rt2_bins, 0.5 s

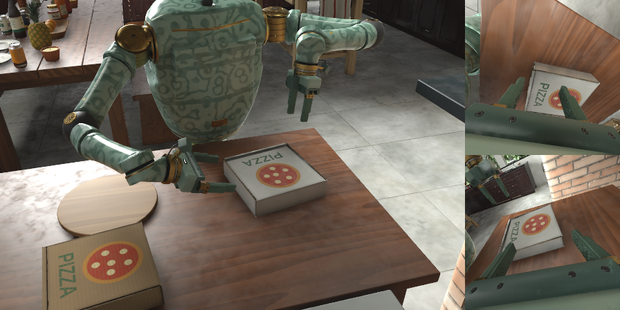R 559 -157 138, -1 93 -37, 99 -4 -12, 105. L 400 157 159, 8 -19 -98, 100 0 8, 65. Base. Camera 1359 -466 718, -78 33 -53, 41 91 -3

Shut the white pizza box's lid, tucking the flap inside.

0 128 128 128 128 128 128 12 131 134 129 131 129 128 105 128 128 128
